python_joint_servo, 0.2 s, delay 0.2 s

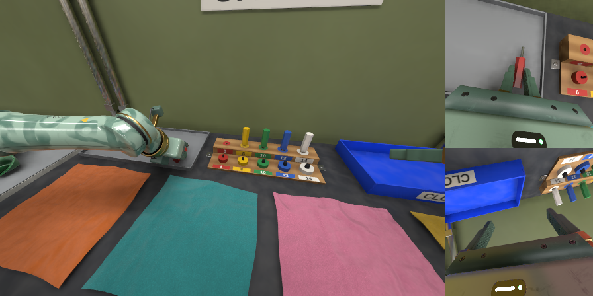R joints 137 73 -96 119 -116 59 -161, 645 -274 130, 74 34 -58, -37 93 8, 110. L joints 136 69 -108 134 81 -87 -78, 595 291 22, 67 6 -74, 10 -100 0, 20. Torso joints 77. Base. Head 20 36. Camera 286 30 317, 76 28 -58, 34 -94 0
right.servo_j([2.391, 1.282, -1.669, 2.085, -2.021, 1.026, -2.817])
right.gripper.move(0.110)
left.servo_j([2.378, 1.196, -1.891, 2.331, 1.420, -1.516, -1.355])
left.gripper.move(0.020)
torso.move(0.077)
base.move(0.000, 0.000, 0.000)
head.move(0.351, 0.622)

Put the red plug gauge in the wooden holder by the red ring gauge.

left.servo_j([2.387, 1.195, -1.886, 2.331, 1.437, -1.526, -1.355])
left.gripper.move(0.000)
